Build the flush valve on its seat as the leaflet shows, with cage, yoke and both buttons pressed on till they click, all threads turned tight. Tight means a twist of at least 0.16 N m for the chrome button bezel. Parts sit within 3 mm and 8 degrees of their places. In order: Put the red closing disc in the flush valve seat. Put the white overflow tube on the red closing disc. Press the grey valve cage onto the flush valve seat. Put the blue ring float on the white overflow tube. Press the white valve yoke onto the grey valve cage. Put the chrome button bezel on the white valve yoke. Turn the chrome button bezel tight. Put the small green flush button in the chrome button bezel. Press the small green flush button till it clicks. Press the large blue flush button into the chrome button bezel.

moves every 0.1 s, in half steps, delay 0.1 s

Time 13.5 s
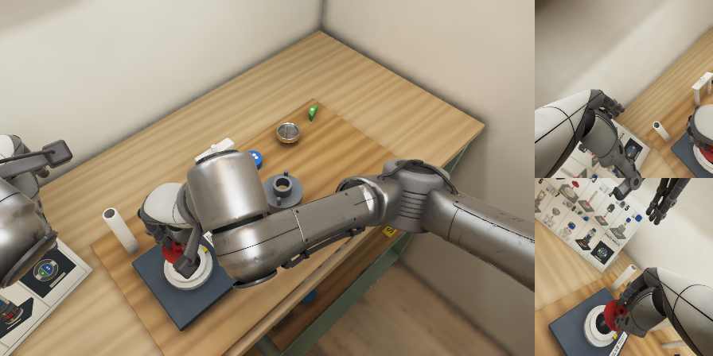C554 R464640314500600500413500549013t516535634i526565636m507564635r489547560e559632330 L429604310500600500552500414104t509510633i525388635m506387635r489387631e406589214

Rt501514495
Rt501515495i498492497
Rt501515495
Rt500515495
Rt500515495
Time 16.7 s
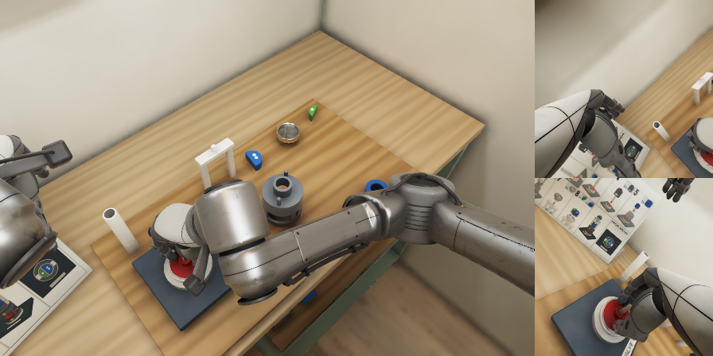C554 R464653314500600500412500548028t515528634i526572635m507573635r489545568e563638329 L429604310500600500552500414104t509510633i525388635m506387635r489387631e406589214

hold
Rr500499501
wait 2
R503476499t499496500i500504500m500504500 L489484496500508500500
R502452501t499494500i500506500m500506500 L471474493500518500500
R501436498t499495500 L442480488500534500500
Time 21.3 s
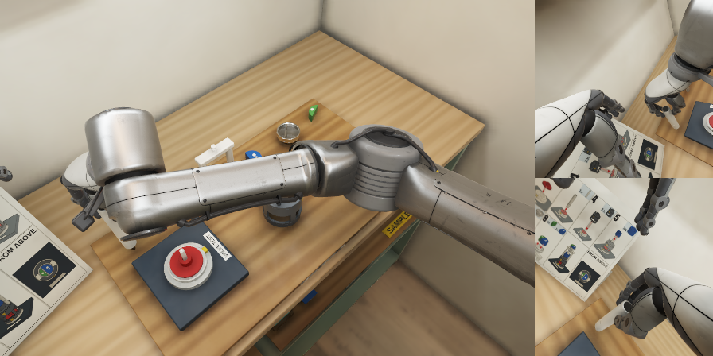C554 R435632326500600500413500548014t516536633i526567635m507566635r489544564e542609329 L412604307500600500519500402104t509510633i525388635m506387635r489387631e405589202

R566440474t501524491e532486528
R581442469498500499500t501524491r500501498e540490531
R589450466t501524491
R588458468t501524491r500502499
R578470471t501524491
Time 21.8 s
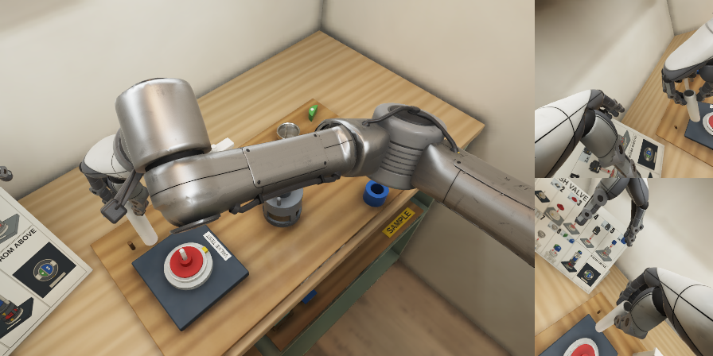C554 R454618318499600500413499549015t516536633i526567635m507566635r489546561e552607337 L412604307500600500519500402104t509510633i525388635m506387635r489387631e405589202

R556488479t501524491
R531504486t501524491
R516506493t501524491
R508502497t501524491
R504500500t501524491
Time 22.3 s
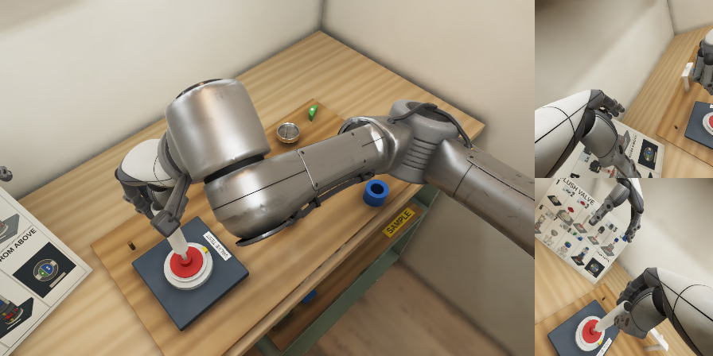C554 R464616314500600500413500549015t516536633i526567635m507566635r489547560e556608338 L412604307500600500519500402104t509510633i525388635m506387635r489387631e405589202

Rt501524491
Rt501524491
Rt501524491
Rt500524491
Rt500524491
Rt500524491m499488495
Rt500524491
R503498499t500524491
R500502500t500524491
R498506499t500524491
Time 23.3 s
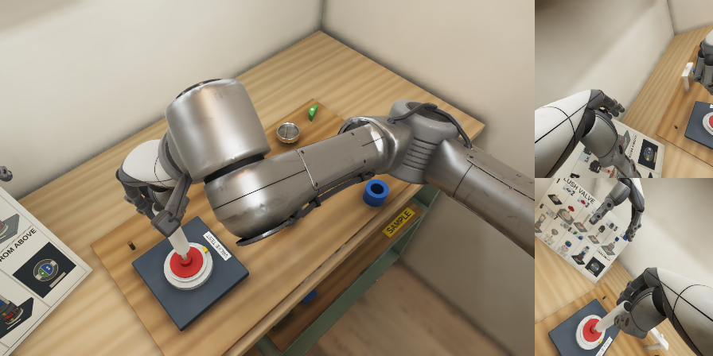C554 R464616314500600500413500548014t516536633i525567635m506566635r489547560e556608338 L412604307500600500519500402104t509510633i525388635m506387635r489387631e405589202

R498510499t500524491
R500514500t500524491
R504524500t499524491
R507530498501500503500t499523491
R508528497t499523491
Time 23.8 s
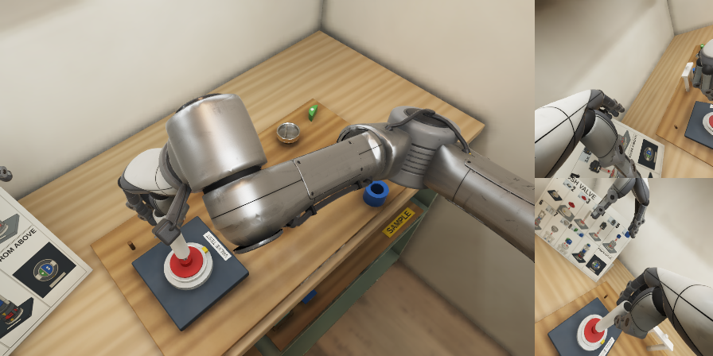C554 R463622314500600500413500548014t516536633i525567635m506566635r489547560e556611338 L412604307500600500519500402104t509510633i525388635m506387635r489387631e405589202

R507520498t499523491
R507510498t499524491
Rt499524491
Rt499524491
R503498499t499523491
Rt499518494i499490497m500492497
Rt499506498i500496499m500497499
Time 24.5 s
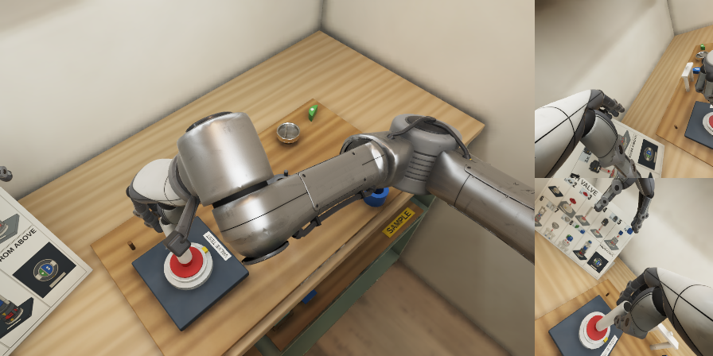C554 R464626314499600500413499548014t516536633i525567635m506566635r489547560e558615338 L412604307500600500519500402104t509510633i525388635m506387635r489387631e405589202

Rt500499500i500501500m500501500
hold
Ri499501500m500501500
Rt500500499i500501500m500501500
Rt500498500i500503500m500503500
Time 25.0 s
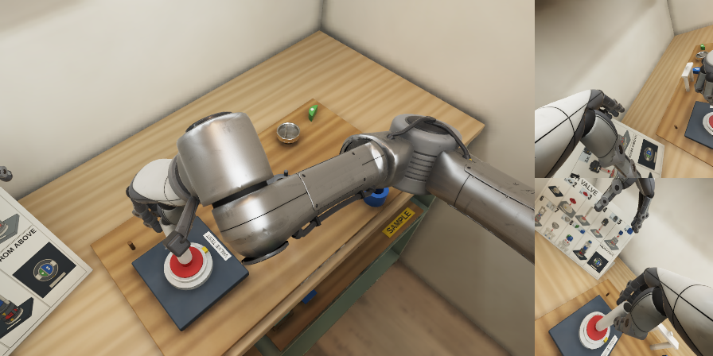C554 R464626314499600500413499548018t516533634i526569635m506568635r489547560e558615338 L412604307500600500519500402104t509510633i525388635m506387635r489387631e405589202

Rt499494500i500507500m500507500r500499503
Rt499494501i500506500m501506500r500497506
Ri500503500r500497507
Rr500498507
Ri500499500
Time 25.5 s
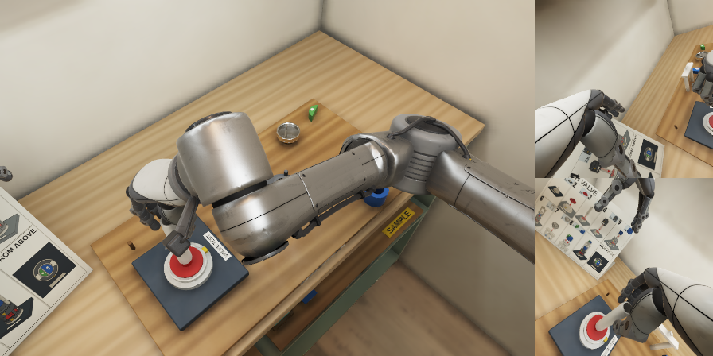C554 R464625314499600500413499548031t515527634i526575635m507575635r489544567e558615338 L412604307500600500519500402104t509510633i525388635m506387635r489387631e405589202

Rr500500503
hold
Rr500500501
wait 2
R503476499t499496500i500503500m500503500
R504456500t499493500i500507500m500507500
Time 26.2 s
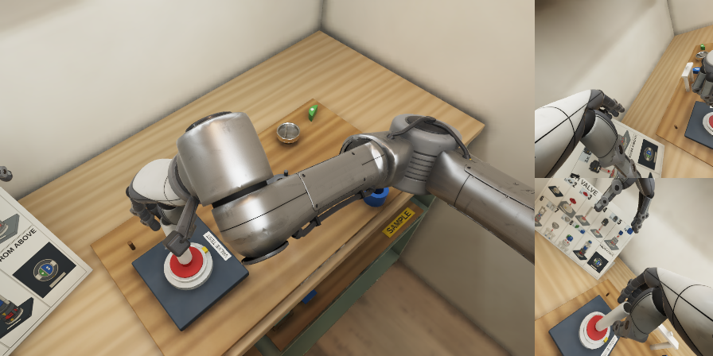C554 R464624314499600500413499549033t515526634i526575635m507575635r489543571e558614338 L412604307500600500519500402104t509510633i525388635m506387635r489387631e405589202

R506454500t499492500i500509500m500508500
R512462507t499494500i500506500m500506500
R535478525
R557494542500498500500
R575510555
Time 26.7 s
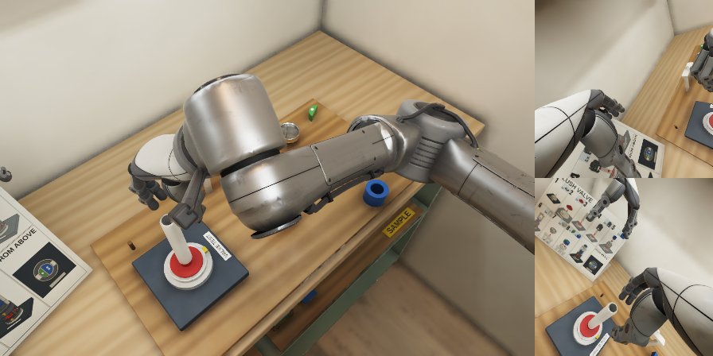C554 R471617319499600500412499548049t513518634i526583635m507584635r489543571e563611341 L411604307500600500519500402104t509510633i525388635m506387635r489387631e405589202

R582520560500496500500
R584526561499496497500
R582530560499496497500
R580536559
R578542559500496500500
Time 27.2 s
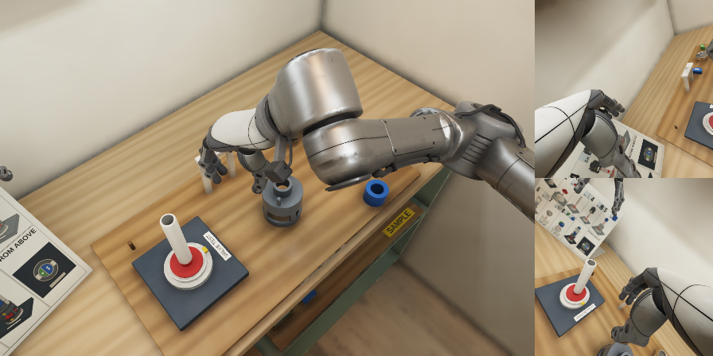C554 R492624335499600500411500545049t513518634i526583635m507584635r489543571e589618346 L412604307500600500519500402104t509510633i525388635m506387635r489387631e405589202

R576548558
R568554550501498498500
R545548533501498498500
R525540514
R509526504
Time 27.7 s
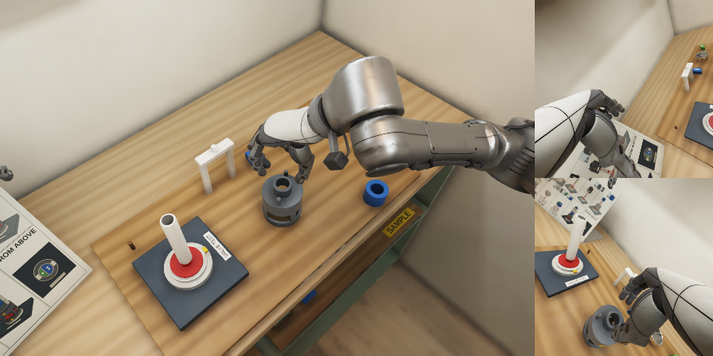C554 R507637346500600500410500543049t513518634i526583635m507584635r489543571e609626344 L412604307500600500519500402104t509510633i525388635m506387635r489387631e405589202

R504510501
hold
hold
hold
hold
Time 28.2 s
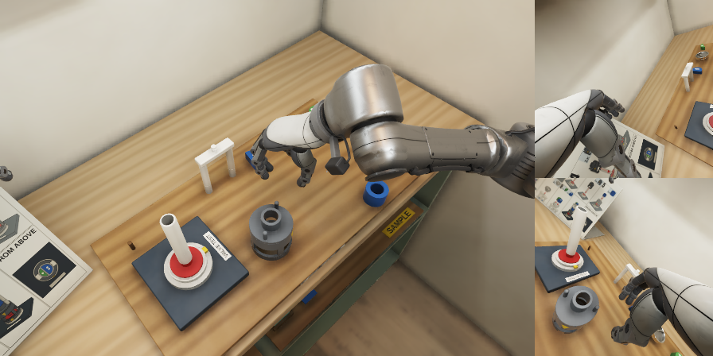C554 R507639346500600500410500543049t513518634i526583635m507584635r489543571e609627344 L412604307500600500519500402104t509510633i525388635m506387635r489387631e405589202

hold
hold
R499486487500502500500
R494474472500506500500
R484474447500514500500
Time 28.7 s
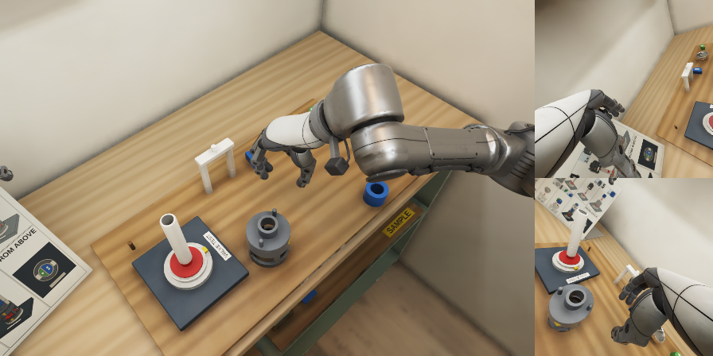C554 R506636344500600500411500545049t513518634i526583635m507584635r489543571e607626344 L412604307500600500519500402104t509510633i525388635m506387635r489387631e405589202

R477482427500518500500
R475496421500520500500
R477508427500518500500
R486518449500512500500
R494522476
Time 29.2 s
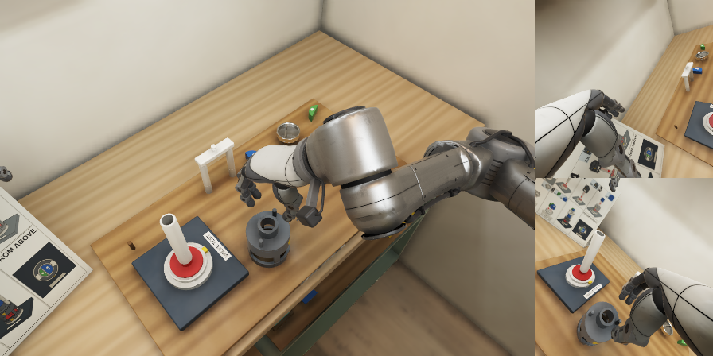C554 R500636327500600500418500558049t513518634i526583635m507584635r489543571e594628343 L412604307500600500519500402104t509510633i525388635m506387635r489387631e405589202

R501516492
R503506497
hold
hold
hold
